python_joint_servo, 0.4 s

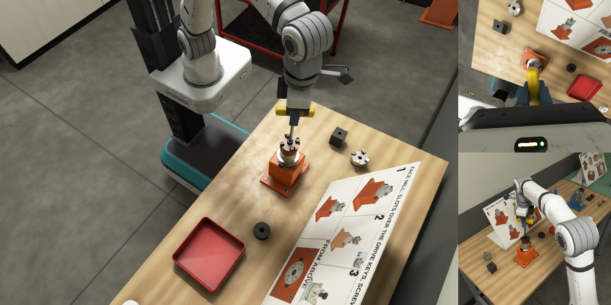R joints 22 19 83 0 78 130, 556 -197 288, 0 1 -100, 48 -88 0, 17. Torso joints 416. Base. Camera 743 -632 864, -37 39 -84, 80 60 -8
arm.servo_j([0.379, 0.327, 1.455, 0.005, 1.362, 2.263])
arm.gripper.move(0.017)
torso.move(0.416)
base.move(0.000, 0.000, 0.000)

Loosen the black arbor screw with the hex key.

arm.servo_j([0.378, 0.329, 1.474, 0.003, 1.341, 2.371])
arm.gripper.move(0.000)
